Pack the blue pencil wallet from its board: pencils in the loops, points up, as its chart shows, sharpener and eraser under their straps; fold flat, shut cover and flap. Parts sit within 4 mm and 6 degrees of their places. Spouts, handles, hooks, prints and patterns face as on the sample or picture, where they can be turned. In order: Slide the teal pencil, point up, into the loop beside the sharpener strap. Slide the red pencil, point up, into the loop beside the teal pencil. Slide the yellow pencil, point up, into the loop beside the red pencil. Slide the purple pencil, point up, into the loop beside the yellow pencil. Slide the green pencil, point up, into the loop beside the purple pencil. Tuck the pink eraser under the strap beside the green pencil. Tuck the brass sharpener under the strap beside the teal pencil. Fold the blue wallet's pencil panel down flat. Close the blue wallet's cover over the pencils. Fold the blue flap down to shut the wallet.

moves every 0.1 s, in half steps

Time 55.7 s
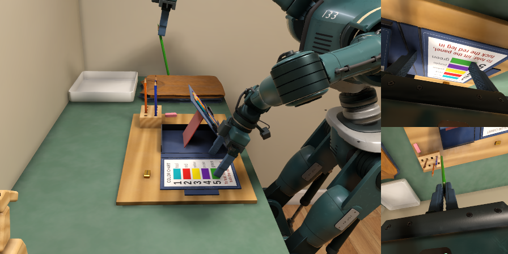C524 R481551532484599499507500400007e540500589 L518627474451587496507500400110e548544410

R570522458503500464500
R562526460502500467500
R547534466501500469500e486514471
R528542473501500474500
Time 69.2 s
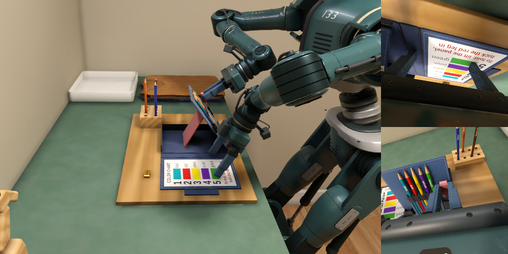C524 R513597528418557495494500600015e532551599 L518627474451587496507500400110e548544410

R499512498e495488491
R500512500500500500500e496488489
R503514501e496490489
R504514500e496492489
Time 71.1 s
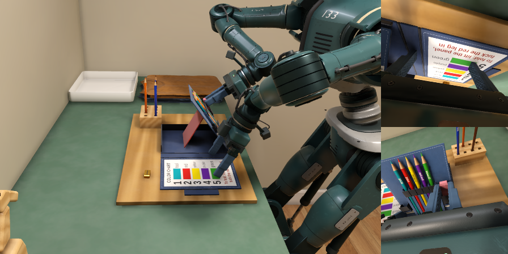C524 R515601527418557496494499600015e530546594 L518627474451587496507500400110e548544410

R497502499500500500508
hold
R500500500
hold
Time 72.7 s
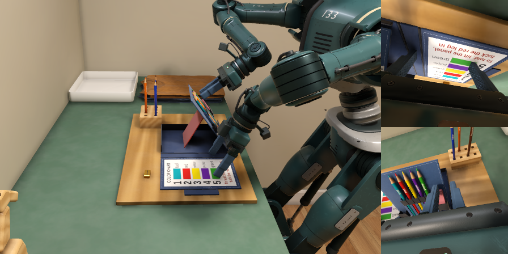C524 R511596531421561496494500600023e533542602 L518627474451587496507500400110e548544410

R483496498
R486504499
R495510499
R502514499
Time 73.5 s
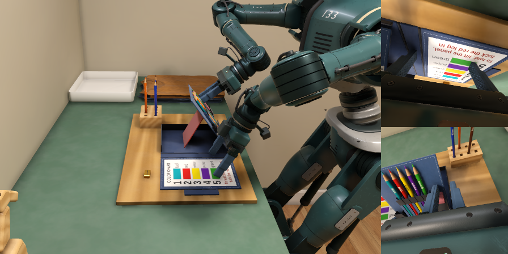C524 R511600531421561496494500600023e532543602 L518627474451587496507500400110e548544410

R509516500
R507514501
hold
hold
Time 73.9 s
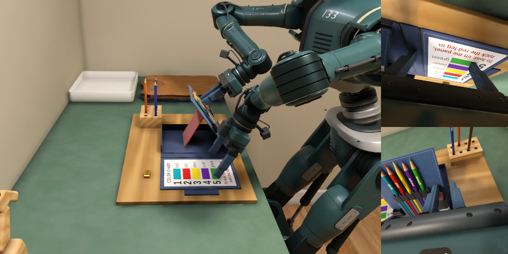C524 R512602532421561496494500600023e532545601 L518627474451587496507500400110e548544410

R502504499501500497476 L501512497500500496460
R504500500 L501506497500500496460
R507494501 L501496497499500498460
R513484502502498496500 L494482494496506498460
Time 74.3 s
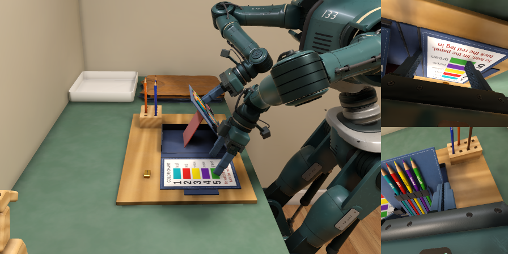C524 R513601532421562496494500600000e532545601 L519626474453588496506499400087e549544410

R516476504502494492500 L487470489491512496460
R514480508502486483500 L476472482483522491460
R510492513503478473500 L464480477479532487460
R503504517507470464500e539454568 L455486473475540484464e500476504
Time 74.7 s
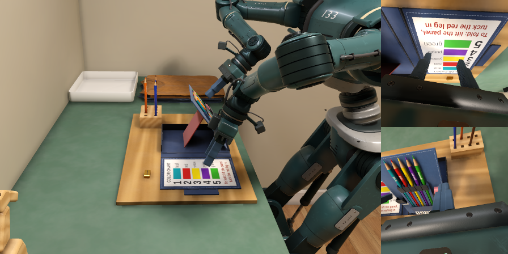C524 R516598534433573488481499598000e536539609 L512620470459591493486487402051e549536409

R496512518509464460500e544454565 L451492470472544484500e492460514
R492514518509458460500 L448496470473546481500e492472514
R491514521510454465500 L447494475474548478500e489486518
R490512519508450470500 L449496479475550477500
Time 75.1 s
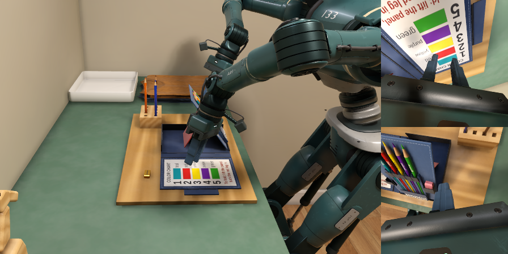C524 R514601538461589478451500587000e544531621 L501619464470595488451474417028e548531412

R488512519508446474500 L448494481476550479500
R484512516504444484500 L448494486478550478500
R484512512500442491500 L447496488480550477500
R484510509492442498500 L448496493482550476500
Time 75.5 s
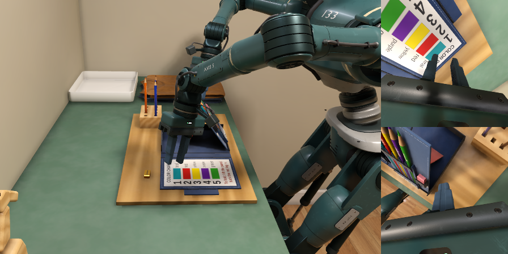C524 R511603541482593468420506560000e548530625 L490618461481597482420475445028e543530419

R484508504483444503500 L447494496482550476500
R486508499474448508500 L447494500483552475500
R485506495470452508500 L447496505487552473500
R486504492465456506500 L450494505489546476500
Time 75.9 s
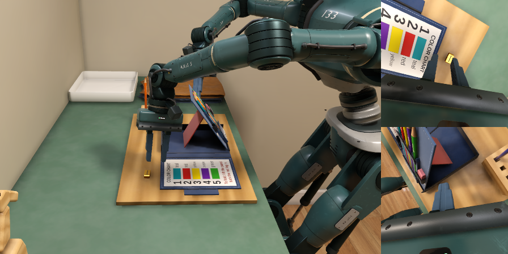C524 R507605541495584446404510525000e552537629 L479617461493597477402489481028e537534430

R489502488459458505500 L456494504491540480500
R491500489456460504500 L468496504494530485500
R493498488454462503500 L479498503497520490500
R495496487454466501500 L491500500497510495500
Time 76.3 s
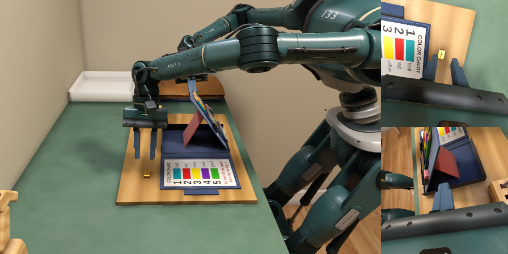C524 R505605539510566425401511497000e553549629 L473616462499597474400499500028e534538440

R495496487459472500500
R497496490469480499500
R499498494479488500500 L499500498
hold
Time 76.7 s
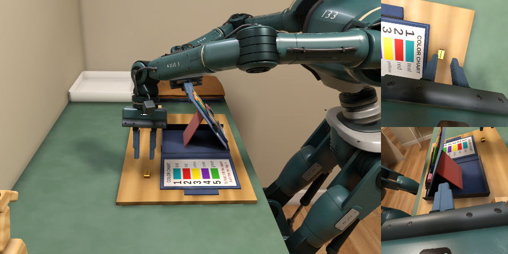C524 R504604537523546414403509479000e551558625 L473616462499596473400499502028e534539441

R500500500497498499500
hold
hold
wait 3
R502500499
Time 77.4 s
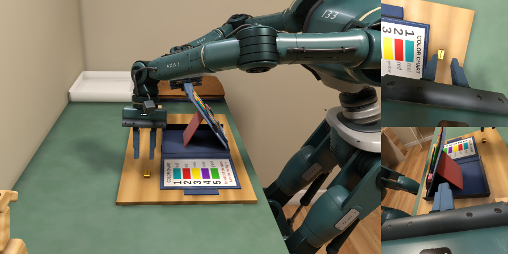C524 R504604537524545414403509478000e551559625 L472616462499596473400499502028e534539441

hold
hold
hold
L503510501
L505520504
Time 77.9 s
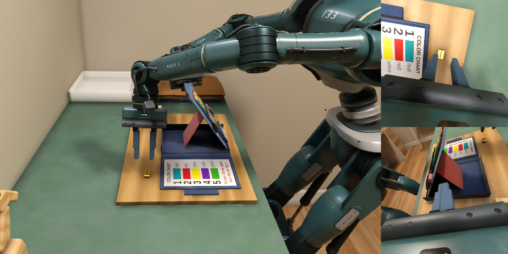C524 R505604537524545414403509478000e551559625 L473617462499596473400499502028e534539441

L507532505502500499500e499510505
L509538504
L506534503
L504528502
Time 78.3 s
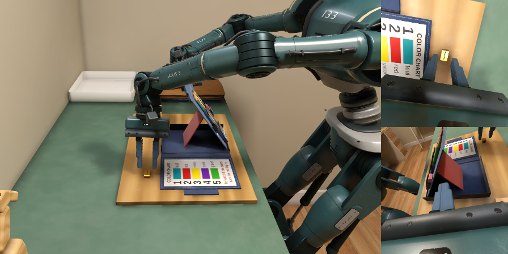C524 R505604537524545414403509478000e551559625 L474624463499597474400500502028e534542442

L501520502
L500512500
hold
hold
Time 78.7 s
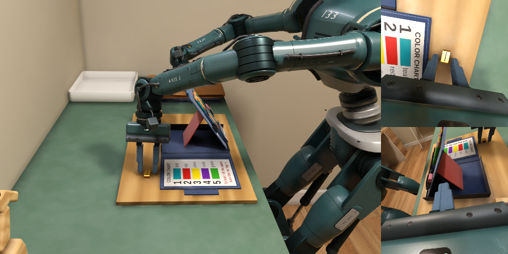C524 R505604537524545414403509478000e551559625 L474627463499597474400500502028e534544443

hold
L500500500500500500480
hold
hold
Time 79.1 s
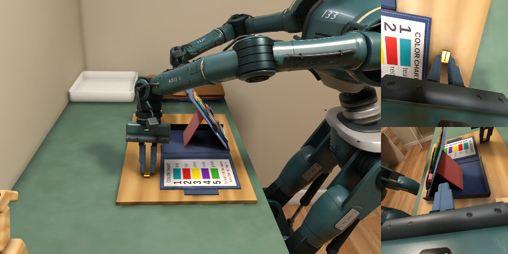C524 R505604537524545414403509478000e551559625 L474627463499597474400500502015e534544442

hold
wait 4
L500498500
L500496500
L500486500
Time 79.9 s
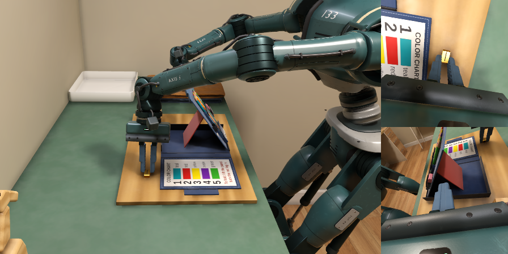C524 R505604537524545414403509478000e551559625 L474626463499597474400500502014e534544442

L503474501500498500500
L511464503501492506500
L524456505502484512500
L539452508505476520500e517438449
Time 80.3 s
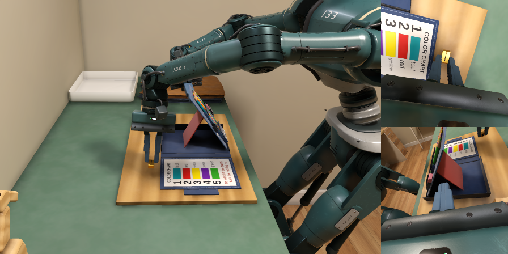C524 R505604537524545414403509478000e551559625 L477619464496597475400495496014e535537437

L553452512507468528500
L560456516510462534500
L562460520513458534500
L559462524515458535500
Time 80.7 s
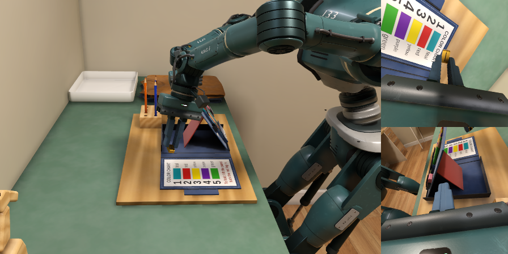C524 R505604537524545414403509478000e551559625 L491608468476595478412469464014e541524426

L556464526517458534500
L553466528520458535500
L549468530523460533500
L545472534525462532500e507486496
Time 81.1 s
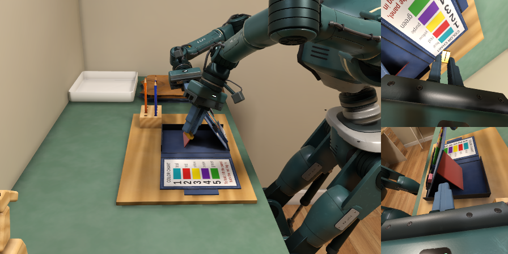C524 R505604537524545414403509478000e551559625 L502601474457589482437457435014e545519420

L540476535526462534500
L538478538528462533500
L537480541532464532500
L534484543534466531500
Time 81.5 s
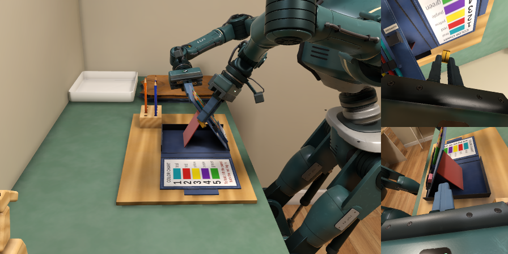C524 R505604537524545414403509478000e551559625 L509596481442580486465460416014e544519422

L527486544536468530500
L524488546537468529500
L522492552540470530500e472536548
L519498549536474528500
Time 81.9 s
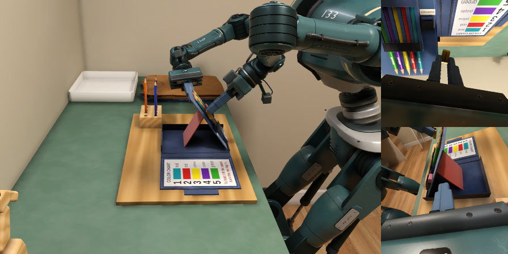C524 R505604537524545414403509478000e551558625 L515594493426566492496484401014e539526430

L514504540532478523500
L508514530525484516500
L503522517514492508500
L499524507505498504500
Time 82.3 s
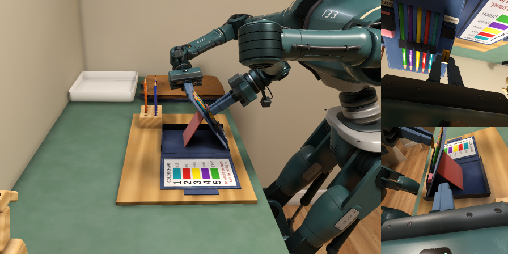C524 R505604537524545414403509478000e551558625 L516597499420559494507499400014e535535438

L498518501
L499512498500500500500
hold
hold
hold
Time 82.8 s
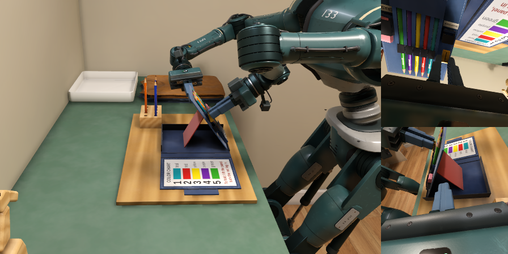C524 R505604537524545414403509478000e551558625 L516599499420559494507499400014e535537438

L498502504
L496504505503500501500e499496507
Re498494501 L498508504e499500503
L498510501e499504498
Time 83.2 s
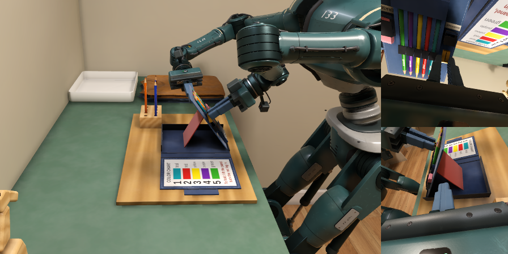C524 R505604537524545414403509478000e551558625 L516600499419559495507501400014e535537439

L502512499
L504512500
L505514501
L505514501
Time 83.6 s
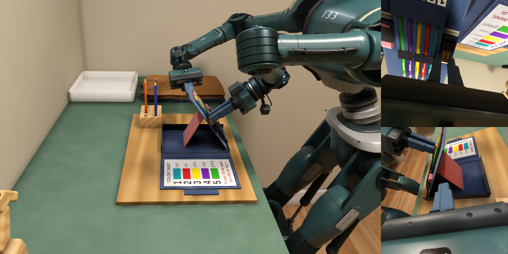C524 R505604537524545414403509478000e551558625 L517602499419559495507500400014e534539440

L504512500
L503512498
L502508499
hold
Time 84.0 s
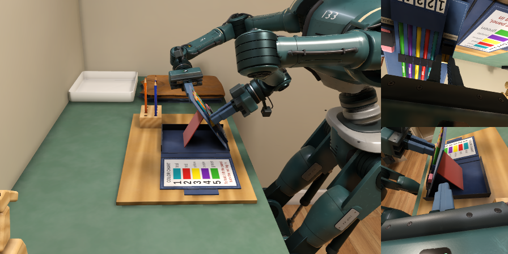C524 R505604537524545414403509478000e551558625 L518604499419559495507500400014e534541440

hold
L500500500
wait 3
L500500500500500500510
L500500500500500500507
hold
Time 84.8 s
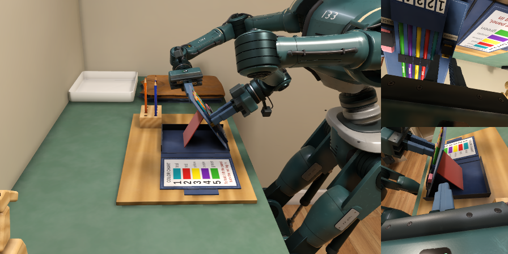C524 R505604537524545414403509478000e551558625 L518604499419559495507500400021e534541440

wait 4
L503498501
L503496501
L495488499501500497500
L484478496499500494500
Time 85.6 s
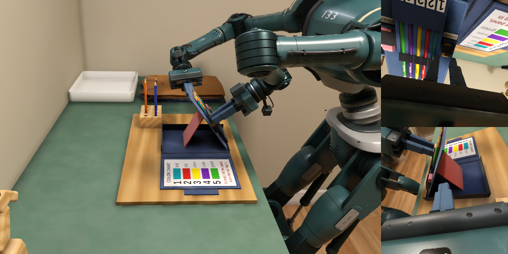C524 R505604537524545414403509478000e551558625 L518603499420560495507501400021e535540439

L481478488
L488488479
L495500482
L497508490
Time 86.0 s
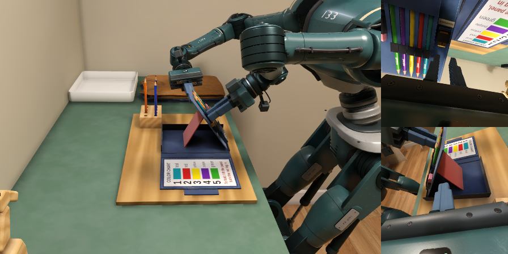C524 R505604537524545414403509478000e551558625 L515600496421561494507500400021e536537434

L498512497
L502512499
L503514501
L502514499e499506505
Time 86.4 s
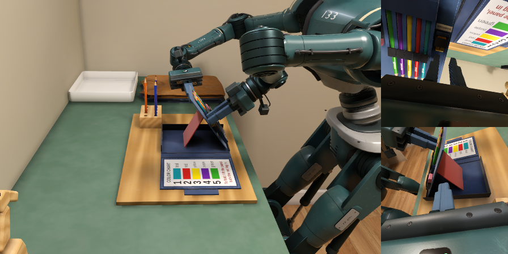C524 R505604537524545414403509478000e551558625 L515602496421561494507500400021e536539434

L504514500e497500506
L505512501e498504508
Le498508501
hold
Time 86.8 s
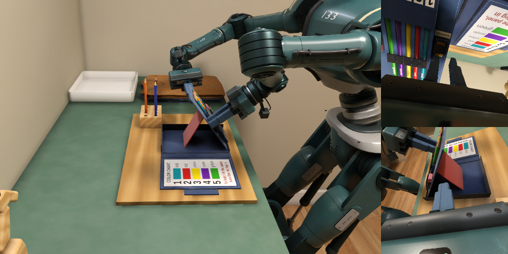C524 R505604537524545414403509478000e551558625 L516605496421561494507500400021e536540435

L502502499
hold
L502500499500500500507
L504496500
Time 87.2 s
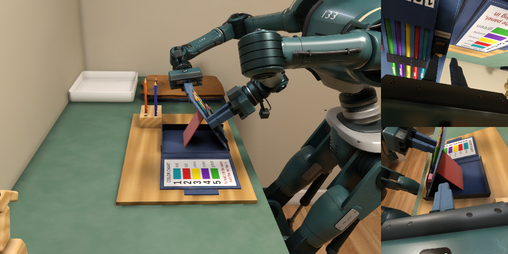C524 R505604537524545414403509478000e551558625 L516605495421561494507500400028e536540435

L505492501
L508482498501504497500
L512474493504508495500
L509474483509516492500
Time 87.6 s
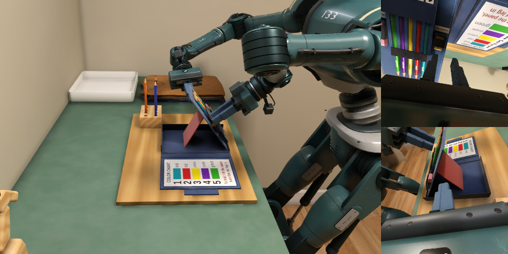C524 R505604537524545414403509478000e551558625 L518601495422562498504501400028e537537432

L499478473514524488500e545454405
L487484468518534483500
L478488473521544481500
L474490483523548480500
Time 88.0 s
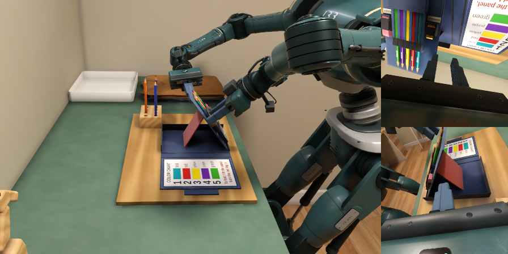C524 R505604537524545414403509478000e551558625 L514597488435570528476517404028e551529408

L472490495526548481500
L474490508527544482500e547480462
L478490515523540484500e517474493
L484490516517530490500e496462516
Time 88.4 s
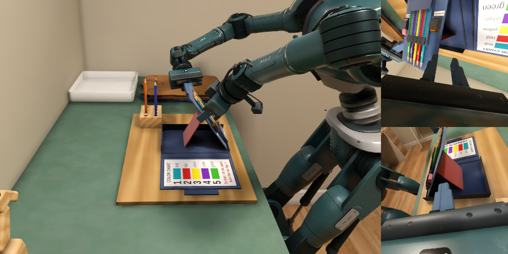C524 R505604537524545414403509478000e551558625 L509595490457569558452537420028e562524398

L487490514513518495500e489458525
L492494507e490472519
L497498502502504499500e494488510
L500500500500502500500e500498500
